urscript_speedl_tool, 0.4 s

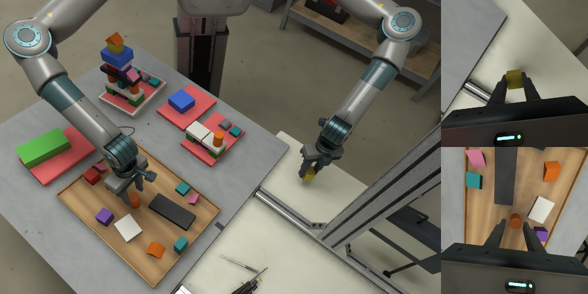R -182 936 433, 0 100 1, -55 0 -84, 49. L 427 948 558, 1 100 0, 99 0 16, 38. Base. Camera 1015, 9 82 56, 99 -11 0

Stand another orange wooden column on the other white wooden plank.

speedl(in_tool([0.000, 0.002, 0.071, -0.01, 0.00, 0.00]), a=5) # right
rq_move(157) # right
speedl(in_tool([0.000, 0.000, 0.000, 0.00, 0.00, 0.00]), a=5) # left
rq_move(255) # left
set_base([0.000, 0.000, 0.000])
